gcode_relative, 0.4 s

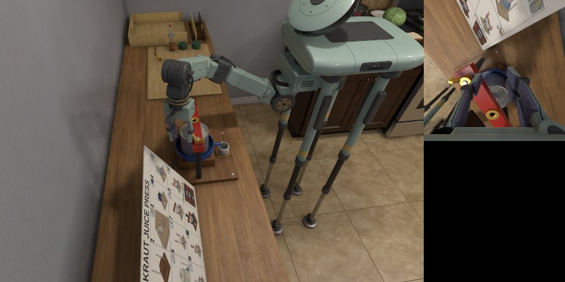R 699 307 236, 1 1 -100, 89 -45 0, 48. Base. Camera 706 1000 907, -11 -69 -71, -99 15 1

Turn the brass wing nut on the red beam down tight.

G91 G1 X-36.7 Y-12.9 Z0.8 A-0.1 B-0.1 C2.5 S48.3
